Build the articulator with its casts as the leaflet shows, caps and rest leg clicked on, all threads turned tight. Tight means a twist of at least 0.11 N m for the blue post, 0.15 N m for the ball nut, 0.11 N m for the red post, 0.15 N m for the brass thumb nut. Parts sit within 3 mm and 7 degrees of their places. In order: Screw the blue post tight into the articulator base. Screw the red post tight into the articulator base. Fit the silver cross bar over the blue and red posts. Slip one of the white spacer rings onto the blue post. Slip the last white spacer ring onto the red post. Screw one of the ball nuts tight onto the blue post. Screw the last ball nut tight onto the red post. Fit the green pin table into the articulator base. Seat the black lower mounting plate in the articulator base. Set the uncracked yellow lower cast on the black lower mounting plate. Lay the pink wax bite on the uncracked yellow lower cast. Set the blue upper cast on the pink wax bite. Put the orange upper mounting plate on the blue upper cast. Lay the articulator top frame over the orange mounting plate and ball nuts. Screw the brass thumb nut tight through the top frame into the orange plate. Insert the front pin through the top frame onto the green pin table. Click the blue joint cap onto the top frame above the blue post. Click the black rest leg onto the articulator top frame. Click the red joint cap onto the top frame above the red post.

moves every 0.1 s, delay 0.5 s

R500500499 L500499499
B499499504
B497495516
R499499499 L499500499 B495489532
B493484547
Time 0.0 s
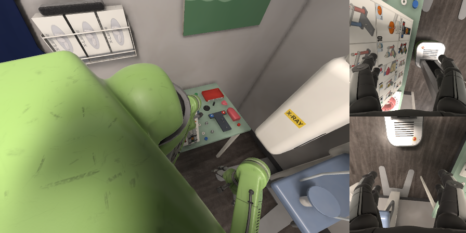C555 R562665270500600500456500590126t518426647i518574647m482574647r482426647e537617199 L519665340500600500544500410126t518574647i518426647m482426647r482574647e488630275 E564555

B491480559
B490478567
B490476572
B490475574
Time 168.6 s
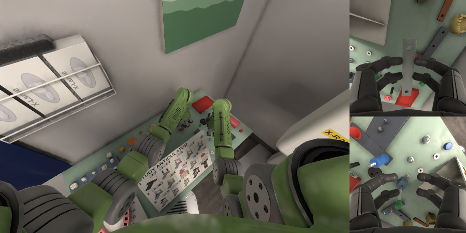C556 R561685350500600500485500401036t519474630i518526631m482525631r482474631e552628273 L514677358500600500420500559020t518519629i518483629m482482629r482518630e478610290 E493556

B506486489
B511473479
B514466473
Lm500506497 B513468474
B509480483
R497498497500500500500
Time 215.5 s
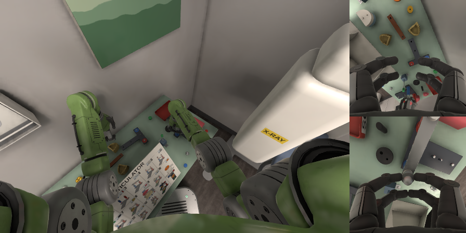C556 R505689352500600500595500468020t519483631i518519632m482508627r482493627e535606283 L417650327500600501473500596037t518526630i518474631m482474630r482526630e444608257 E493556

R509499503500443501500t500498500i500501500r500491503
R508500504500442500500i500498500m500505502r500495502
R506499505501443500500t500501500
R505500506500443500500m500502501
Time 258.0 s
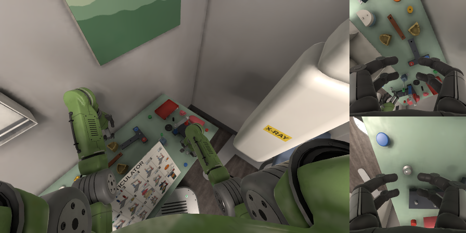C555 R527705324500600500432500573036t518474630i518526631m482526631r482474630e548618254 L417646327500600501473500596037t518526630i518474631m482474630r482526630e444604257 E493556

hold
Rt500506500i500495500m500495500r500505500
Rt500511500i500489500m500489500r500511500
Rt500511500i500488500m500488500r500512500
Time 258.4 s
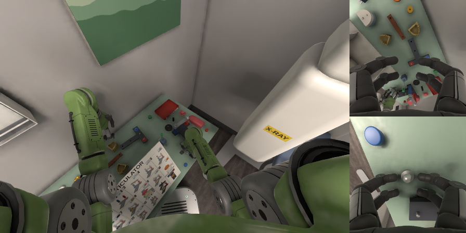C556 R527712324500600500432500573036t518474630i518526630m482526630r482474630e547620255 L417646327500600500473500596037t518526630i518474631m482474630r482526630e444604257 E493556

Rt500499500i500499499m500499499r500501499
Rt500499499i500497498m500498498r500502498
Rt500502497i500493495m500495496r500505496
R500496500t500506497i500490495m500491496r500509496
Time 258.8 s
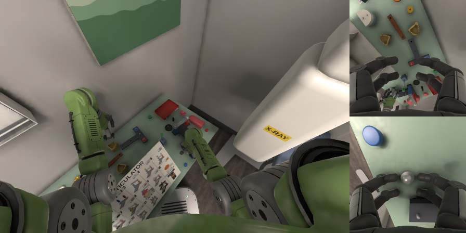C556 R527712324500600500432500573026t518480630i518522630m482522630r482478630e547621255 L417646327500600501473500596037t518526630i518474631m482474630r482526630e444604257 E493556

R500490501t500507497m500492497r500508497
R500486504500495500500t500507498i500491497m500495499r500505499
R499484507500485500500t500507498i500490497m500497500r500503500
R498483512500475500500
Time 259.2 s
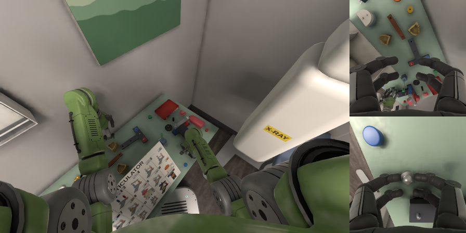C556 R527713324500600500432500573020t518481630i518518629m482516628r482484628e547621255 L417646327500600500473500596037t518526630i518474631m482474630r482526630e444604257 E493556

R497483517500466500500t500507497i500489496
R497485519500461500500
R497485520500460500500
R497485520500460500500
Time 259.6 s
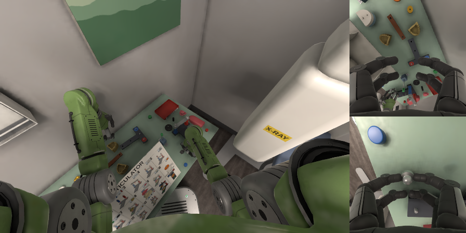C556 R527708325500600500425500566018t518483630i518517630m482508626r482492626e547619256 L417646327500600501473500596037t518526630i518474631m482474630r482526630e444604257 E493556

R497485519500460500500
R497486519500460500500
R497485519500459500500
R496485519500459500500
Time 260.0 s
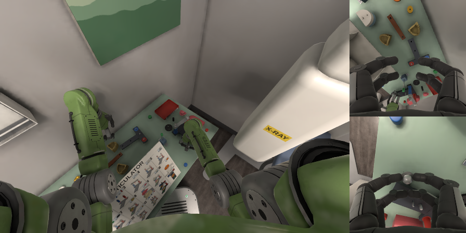C556 R525701333500600500402500520018t518483630i518517630m482508626r482492626e546619261 L417646327500600500473500596037t518526630i518474631m482474630r482526630e444604257 E493556

R496485520501460500500
R497485520501460500500
R497485520500459500500
R497485519500459500500
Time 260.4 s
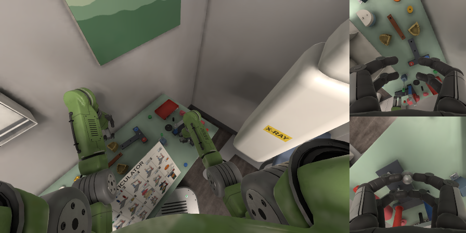C556 R524695342500600500408500462018t518483630i518517630m482508626r482492626e544618268 L417646327500600501473500596037t518526630i518474631m482474630r482526630e444604257 E493556

R497485520500460500500
R497486520501460500500
R497488521501459500500
R497490521500459500500
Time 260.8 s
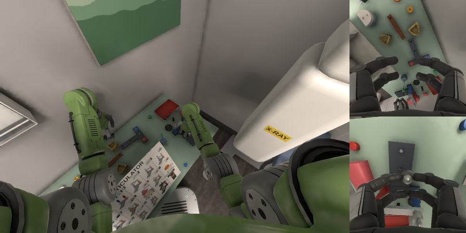C556 R522689350500600500444500417018t518483630i518517630m482508626r482492626e542617276 L417646327500600501473500596037t518526630i518474631m482474630r482526630e444604257 E493556

R496492522500460500500
R496494521501463500500
R497496519501468500500
R498499514500475500500
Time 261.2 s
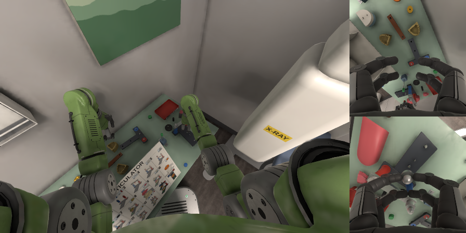C556 R521684359500600500500500400018t518483630i518517630m482508626r482492626e540616284 L417646327500600501473500596037t518526630i518474631m482474630r482526630e444604257 E493556

R499501508500484500500
R500501504501492500500
R500500501501497500500
R500499499
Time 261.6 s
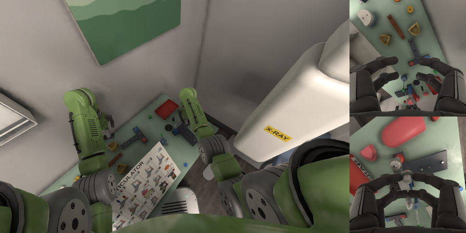C556 R519682368500600500551500414018t518483630i518517630m482508626r482492626e538614293 L417646327500600501473500596037t518526630i518474631m482474630r482526630e444604257 E493556

hold
hold
hold
hold
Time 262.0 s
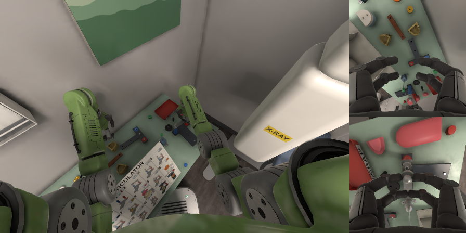C556 R519682371500600500564500423018t518483630i518517630m482508626r482492626e538613296 L417646327500600501473500596037t518526630i518474631m482474630r482526630e444604256 E493556

hold
R502499500
R503500501
R504500502
R505500503
R505500503
R504501503
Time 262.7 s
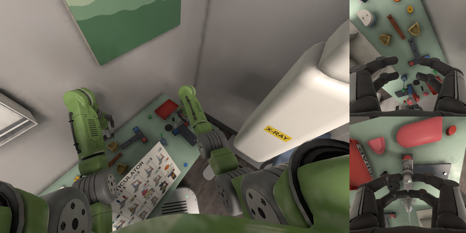C556 R519682371500600500564500423018t518483630i518517630m482508626r482492626e538613296 L417646327500600500473500596037t518526630i518474631m482474630r482526630e444604257 E493556

R503503501
R502504500
R501505499
R500504499
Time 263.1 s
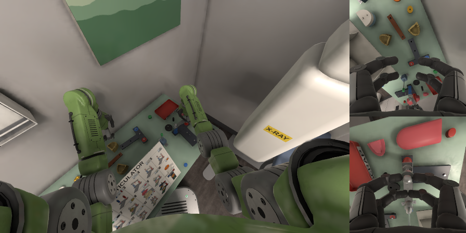C556 R521683372500600500564500423018t518483630i518517630m482508626r482492626e538613297 L417646327500600501473500596037t518526630i518474631m482474630r482526630e444604257 E493556

hold
hold
R501502499
hold
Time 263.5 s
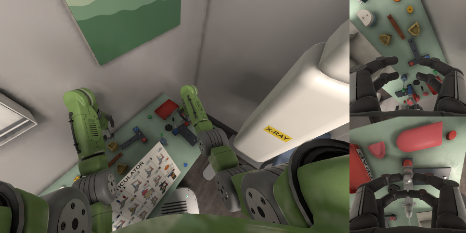C556 R521684373500600500564500423018t518483630i518517630m482508626r482492626e538613298 L417646327500600501473500596037t518526630i518474631m482474630r482526630e444604257 E493556

R500502499500503500500i500488494m500498500r500501500
R499500501500520500500t500507497i500487493m500498499r500502499
R498499504500541501500m500498499
R498499507500553501500r500502499
R499499508500556501500
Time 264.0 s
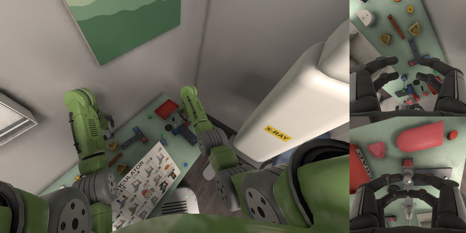C556 R521685374500600501564500423018t518483630i518517630m482508626r482492626e538614298 L417646327500600501473500596037t518526630i518474631m482474630r482526630e444604257 E493556

R501499508500555500500
R502499508500555500500
R504500508500555500500
R506500507500556500500
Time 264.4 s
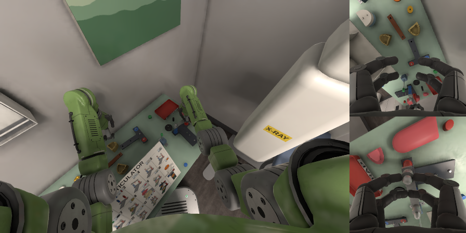C556 R521685375500600501530501405018t518483630i518517630m482507626r482493626e538611300 L417646327500600500473500596037t518526630i518474631m482474630r482526630e444604257 E493556

R507499506500556500500e502496507
R508499505500555500500e503500505
R509500503501555500500
R510500501501556500500
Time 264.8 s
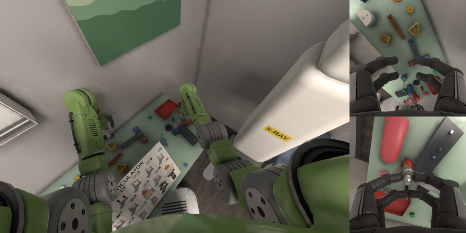C556 R521685378500600500452500412018t518483630i518517630m482507626r482493626e537606305 L417646327500600501473500596037t518526630i518474631m482474630r482526630e444604257 E493556

R510500499500556500500
R510500498500555500500
R509500496500555500500
R508500495500556500500
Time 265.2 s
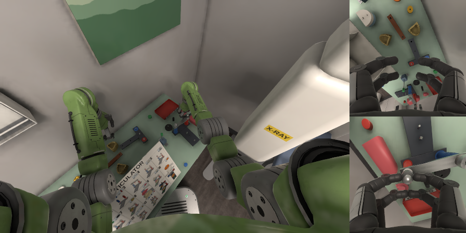C556 R524684381500600500404500473018t518483630i518517630m482507626r482493626e538604307 L417645327500600501473500596037t518526630i518474631m482474630r482526630e444604257 E493556

R507500493500556500500
R506499492501555500500
R505500492501555500500
R503500491500556500500
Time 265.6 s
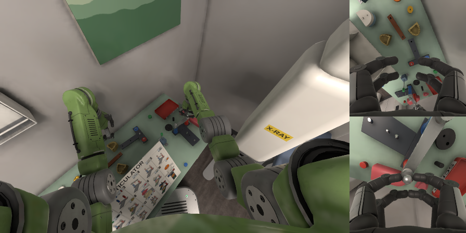C556 R527684380500600500414500551018t518483630i518517630m482507626r482493626e540602306 L417645327500600501473500596037t518526630i518474631m482474630r482526630e444604257 E493556

R501500491500556500500
R499500491500556500500
R498500491500556501500
R496500492500555501500
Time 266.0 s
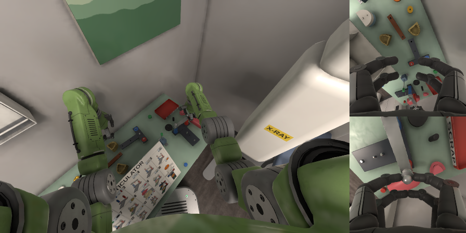C556 R529684377500600501477500597018t518483630i518516630m482507626r482493626e541600303 L417645327500600500473500596037t518526630i518474631m482474630r482526630e444604257 E493556

R495500493500555500500
R493500495500556500500
R492500496500556500500
R492500498500556500500t500509495i500488494
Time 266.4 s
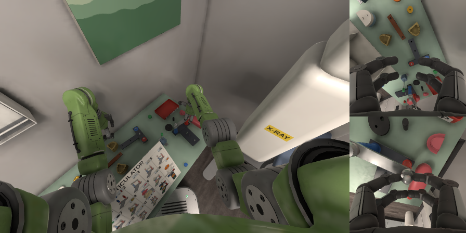C556 R529684374500600500554500584018t518482630i518516630m482507626r482493626e541599300 L417645327500600500473500596037t518526630i518474631m482474630r482526630e444604257 E493556

R492500500500556500500
R493500501500553500500
R496500501500535501500
R499500500500515501500
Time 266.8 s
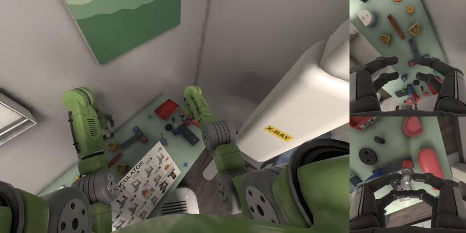C556 R526684372500600500598500519018t518482631i518516630m482507626r482493626e540599299 L417645327500600501473500596037t518526630i518474631m482474630r482526630e444604257 E493556

hold
hold
R501501499500498500500t500507497i500490495
R501502499500496500500t500503499i500496499m500499500r500501500
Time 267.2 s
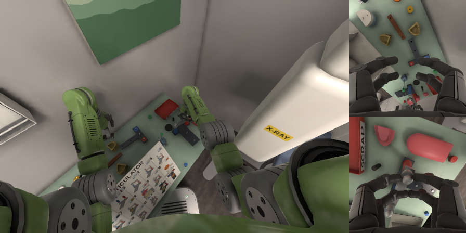C556 R523684372500600500584500446018t518483630i518516630m482507626r482493626e538599300 L417645327500600501473500596037t518526630i518474631m482474630r482526630e444604257 E493556

R501501499500496500500t500499500i500500501m500501500r500499500
R502501499500492500500i500501500
R504501498500474500500t500498500i500501500m500502500r500498500
R507500497500454500500t500498500i500502499m500503500r500497500
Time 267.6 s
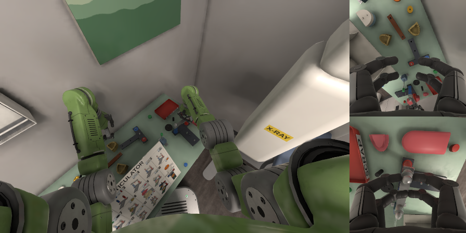C556 R522684372500600500581500441018t518483630i518516630m482507626r482493626e538599300 L417645327500600501473500596037t518526630i518474631m482474630r482526630e444604257 E493556

R509499497500443500500t500495500i500505500m500507501r500493501
R509499499500441500500t500494501i500507500m500511503r500489503
R509499501500442500500t500496500i500504500m500511503r500489503
R509499503500442500500t500501500i500501500m500508503r500492503
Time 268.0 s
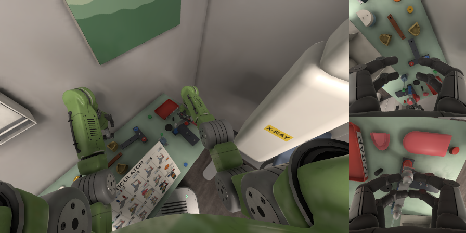C556 R523685372500600500587500451021t518481630i518518631m482508626r482492626e539600300 L417645327500600501473500596037t518526630i518474631m482474630r482526630e444604257 E493556

R508499504500441500500t500502500i500498500
R506500505500441500500m500502501r500498501
R504499507500442500500i500499500
R503499508500442500500r500499501
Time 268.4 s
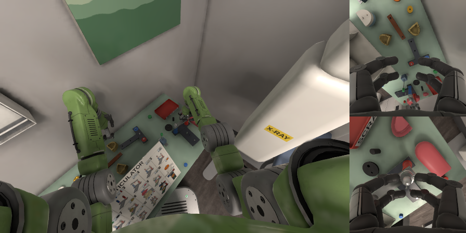C556 R526685372500600500596500529032t518476631i518524630m482516628r482484628e540603298 L417645327500600501473500596037t518526630i518474631m482474630r482526630e444604257 E493556

R501499508500441500500m500501500
R499499507500441500500r500499500
R497499507500441500500
R495499506500442500500
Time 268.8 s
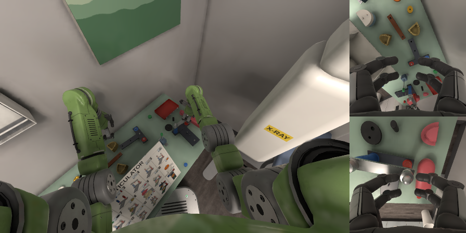C556 R529685374500600500542500591030t518477631i518523630m482522630r482478630e541605300 L417645327500600500473500596037t518526630i518474631m482474630r482526630e444604257 E493556

R494499505500442500500
R493499504500441500500
R492499502500441501500
R491499500500441501500
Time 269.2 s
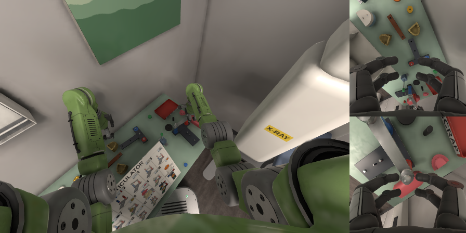C556 R529685378500600500460500591030t518477631i518523630m482522630r482478631e541606303 L417645327500600501473500596037t518526630i518474631m482474630r482526630e444604257 E493556

R492499498501442500500
R492500496501442500500
R493500494500441500500
R494499493500441500500
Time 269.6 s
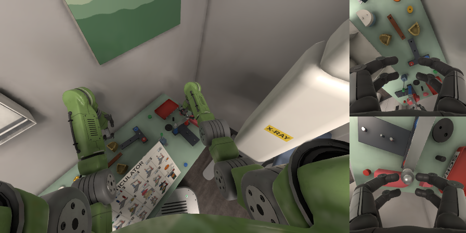C556 R526685380500600500405501530030t518477631i518523630m482523630r482477630e539607306 L417645327500600501473500596037t518526630i518474631m482474630r482526630e444604257 E493556

R495499492500441500500
R496500492500446500500
R498500494500465500500
hold
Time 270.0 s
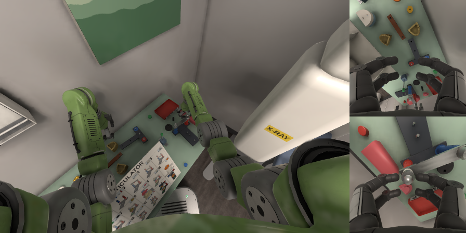C556 R523685380500600500414500449030t518477631i518523630m482523630r482477630e538610304 L417645326500600500473500596037t518526630i518474631m482474630r482526630e444604257 E493556

R501499499500498500500
hold
Rt500503500i500498500m500498500r500503500
R500499499500502500500t500509500i500492500m500492500r500508500
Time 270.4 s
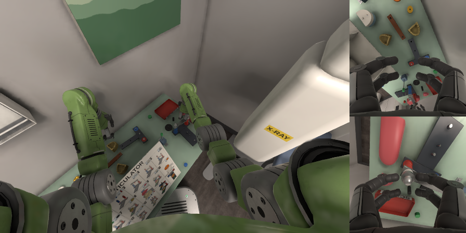C556 R520685377500600500476500403030t518477631i518523630m482523630r482477630e537613302 L417645327500600500473500596037t518526630i518474631m482474630r482526630e444604257 E493556

R500499499500504500500t500501500i500499500m500499500r500501500
R500499499500504500500t500502498i500496498m500496498r500504498
R500499499500504500500t500504496i500492495m500493496r500507496
R500499500500504500500t500507496i500488494m500490495r500510495
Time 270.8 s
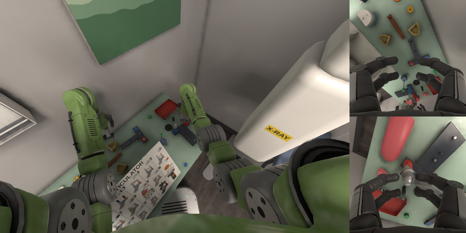C556 R520685377500600500482500402029t518478631i518522630m482522630r482478630e537613302 L417645327500600500473500596037t518526630i518474631m482474630r482526630e444604257 E493556

R501499501500508500500i500490495
R502498503501526500500t500508497i500488495m500494498r500506498
R504498505501545500500t500508497r500504499
R506499506500555500500t500509497i500487495m500496500r500504500
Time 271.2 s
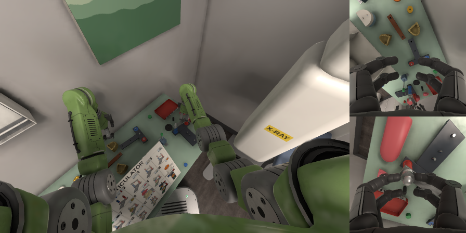C556 R520685377500600500476500403021t518481630i518519629m482517629r482484629e537613302 L417645327500600501473500596037t518526630i518474631m482474630r482526630e444604257 E493556

R507499505500557500500i500487495
R508499503500557500500
R509499501500558500500
R509500500500558500500
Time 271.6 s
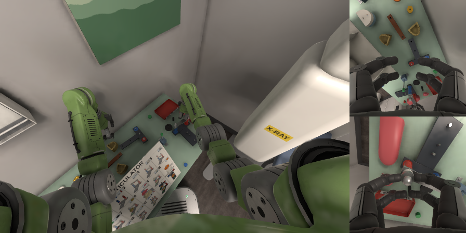C556 R521685379500600500444500417018t519483630i518517629m482508625r482492625e537611303 L417645327500600501473500596037t518526630i518474631m482474630r482526630e444604257 E493556

R509500498500558500500
R508500496500558500500
R508500494500557500500
R507500493500557500500
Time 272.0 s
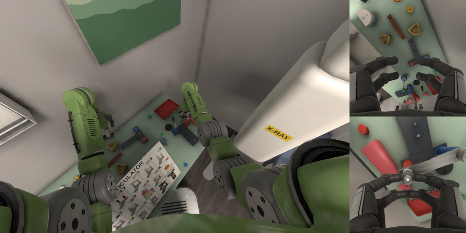C556 R524685380500600500401500486018t519483631i518517630m482507626r482493626e538608306 L417645327500600500473500596037t518526630i518474631m482474630r482526630e444604257 E493556

R505500492500558500500e503501494
R504500491500558500500e502507492
R502500491500558500500e501505492
R500500491500557500500
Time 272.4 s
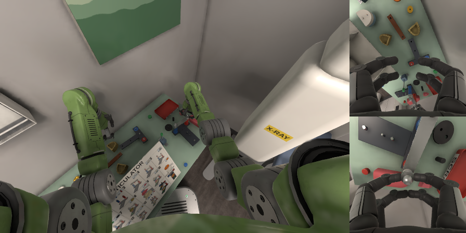C556 R527685379500600500423500564018t519483631i518517630m482507626r482493626e540606305 L417645327500600501473500596037t518526630i518474631m482474630r482526630e444604257 E493556

R498500491500557499500e499501493
R497500491500558499500e499503493
R495500492500558500500e498500495
R494500494500558500500e498499497 Le499503502
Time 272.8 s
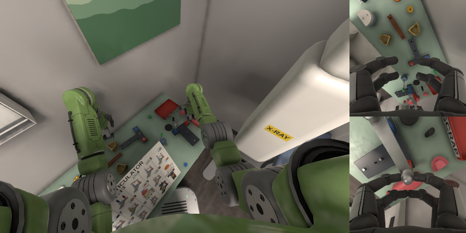C556 R529685376500600500496500600018t519483631i518517630m482507626r482493626e541607301 L417645327500600500473500596037t518526630i518474631m482474630r482526630e444604257 E493556

R493500495500558500500e497501498
R492500497500558500500e497500500
R492500498500558500500e496500501
R492500500500557500500e496499503
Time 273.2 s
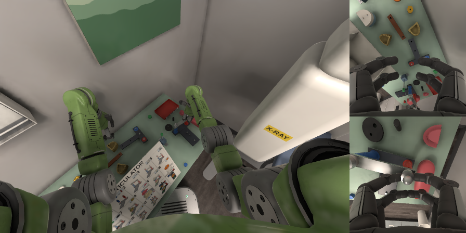C556 R528686373500600500571500571018t519483631i518517630m482507626r482493626e541608298 L417646327500600500473500596037t518526630i518474631m482474630r482526630e444604257 E493556

R493500501500554500500e496497505
R496500501500535500500
hold
R500499499500502500500t500508496i500489495m500499500r500501500
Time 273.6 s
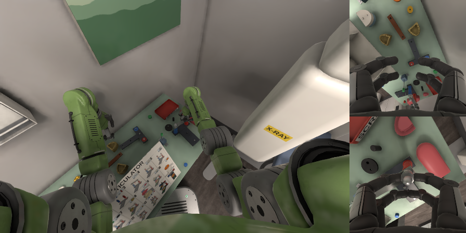C556 R524686372500600500600500495018t519483631i518517630m482507626r482493626e540608297 L417646327500600501473500596037t518526630i518474631m482474630r482526630e444605257 E493556

Ri500488494r500501499
Ri500489495r500500499
Rt500505497i500493497m500501500r500499500
R501500499500498500500t500502499i500497499
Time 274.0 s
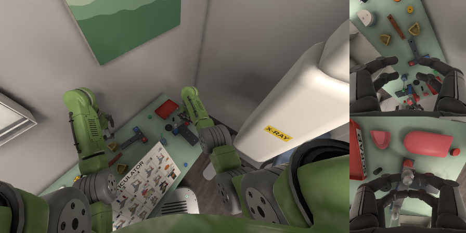C556 R522686372500600500584500446018t519483631i518517630m482507626r482493626e539607298 L417646327500600500473500596037t518526630i518474631m482474630r482526630e444605257 E493556

R501500499500497500500t500499500i500500501
R501499499500496500500t500499500i500501500m500501500r500499500
R502500499500492500500t500498500i500501500m500502500r500498500
R505500498500474500500t500498500i500502499m500503500r500497500
R508499497500454501500t500495499i500505499m500508501r500492501
R509499498500444501500t500493500i500507500m500511503r500489503
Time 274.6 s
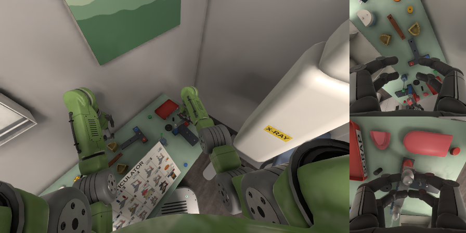C556 R522686372500600500585500448019t519483631i518518630m482508626r482492626e539607298 L417646327500600501473500596037t518526630i518474631m482474630r482526630e444605257 E493556

R509499499500442500500t500496500i500504500m500510503r500490503
R509499502500442500500t500500501i500500501m500507503r500493503
R508500503500441500500t500502500i500498500r500496502
R507499505500441500500m500502501e502507505
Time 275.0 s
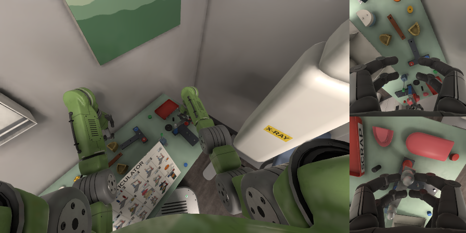C556 R524686372500600500596500472024t519480631i518520630m482510626r482490626e539608297 L417646327500600500473500596037t518526630i518474631m482474630r482526630e444605257 E493556

R505499506500442500500
R504499507500442500500m500501500r500499500
R502499508500441500500
R500500507500441500500
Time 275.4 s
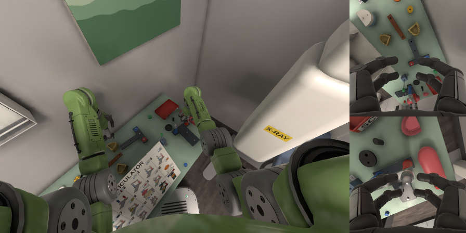C556 R527686373500600500585500553032t519476631i518524631m482521630r482479630e541611298 L417646327500600501473500596037t518526630i518474631m482474630r482526630e444605257 E493556

R499499508500441501500
R497499507500442501500
R495499506501442500500
R494499504501441500500
